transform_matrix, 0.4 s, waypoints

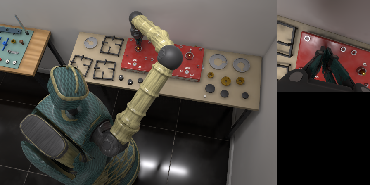R 695 132 915, 0 0 -100, 46 -89 0, 3. Base. Camera -60 -636 2482, 27 31 -91, 63 -77 -8
matrix: 0.887 0.461 0.000 0.695 0.461 -0.887 -0.001 0.132 0.000 0.001 -1.000 0.915; gripper: 0.003
base: 0.000 0.000 0.000

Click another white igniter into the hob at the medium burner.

matrix: 0.887 0.461 0.000 0.694 0.461 -0.887 -0.002 0.132 0.000 0.002 -1.000 0.908; gripper: 0.000
